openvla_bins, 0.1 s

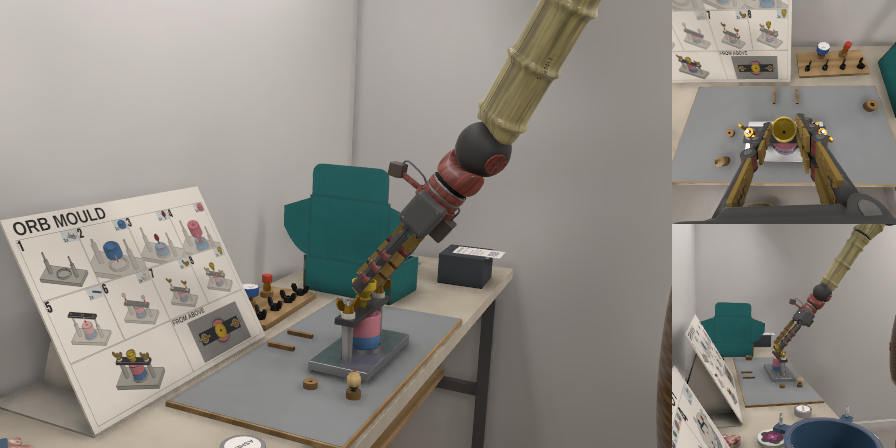R 53 86 1111, -59 71 38, 38 -17 91, 39. Camera 1259, 4 -98 -19

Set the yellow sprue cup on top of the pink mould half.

128 130 128 128 128 128 66
